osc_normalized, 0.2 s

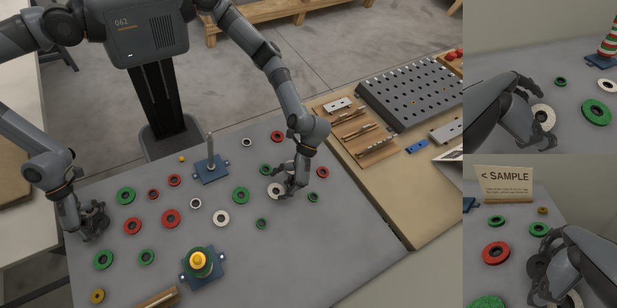R 563 -345 814, 18 46 -87, 87 -49 -8, 25, tips 17 18 108, 27 75 109, 6 45 64, -13 42 57. L 703 209 841, -15 -57 -81, -99 15 8, 45, tips 17 -4 124, 27 -88 125, 6 -44 75, -13 -40 67. Camera 873 -102 1555, -42 27 -87, 45 89 6

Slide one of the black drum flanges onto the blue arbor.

[0.002, 0.048, 0.072, 0.000, 0.000, 0.048, 0.78, 0.000, 0.000, 0.000, 0.000, 0.000, 0.000, 0.000, 0.000, 0.000, 0.000, 0.000, 0.000, 0.000, 0.000, 0.000, 0.000, 0.000, 0.000, 0.05, 0.000, 0.000, 0.000, 0.000, 0.000, 0.000, 0.000, 0.000, 0.000, 0.000, 0.000, 0.000]
